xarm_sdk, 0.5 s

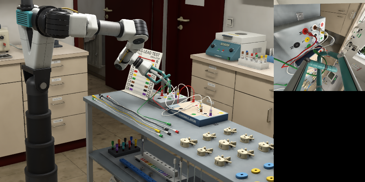R 729 -141 112, 57 -57 -60, 38 -46 80, 33, tips 0 53 154, 6 2 198, -8 3 198. Base. Camera -838 -1829 763, 60 75 -28, 79 -62 2
arm.set_servo_cartesian([728.7, -140.6, 111.9, 126.6, -2.5, 43.1])
arm.set_gripper_position(160)
arm.move_thumb(0.0, 53.1, 154.1)
arm.move_index(6.5, 2.5, 198.1)
arm.move_middle(-7.7, 3.5, 197.9)
base.move(0.0, 0.0, 0.0)

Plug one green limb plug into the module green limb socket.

arm.set_servo_cartesian([728.7, -140.8, 100.7, 126.4, -2.7, 43.3])
arm.set_gripper_position(86)
arm.move_index(-3.4, 1.0, 194.8)
arm.move_middle(1.1, 3.6, 194.8)
base.move(0.1, 0.0, 0.0)
